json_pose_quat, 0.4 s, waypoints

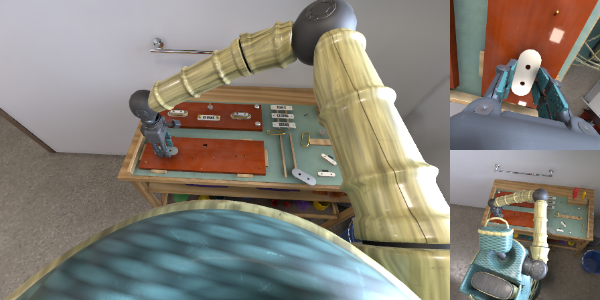R 502 349 65, 1 0 -100, -98 -18 -1, 40. Base. Camera 120 16 700, 55 13 -82, 22 -97 0
{"arm": {"position": [0.502, 0.349, 0.065], "rotation": [0.006, -0.768, 0.641, -0.003], "gripper": 0.040}, "base": [0.000, 0.000, 0.000]}

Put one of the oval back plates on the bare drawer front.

{"arm": {"position": [0.504, 0.349, 0.062], "gripper": 0.030}}
